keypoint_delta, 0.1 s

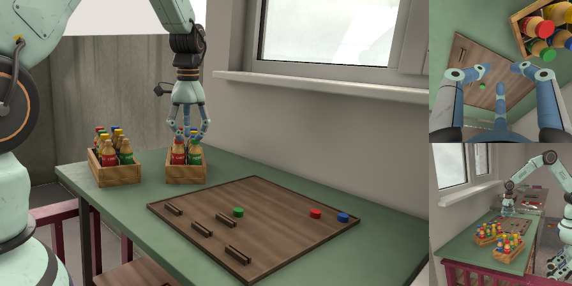R -60 210 860, 4 100 3, 77 -5 64, 39, tips 0 -27 147, 24 14 146, -23 14 147. Base. Camera 382, 1 26 97, 100 -6 0

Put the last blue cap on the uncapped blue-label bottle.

R550508484508500499496500498t500500500i501500500m500500500 B500500500
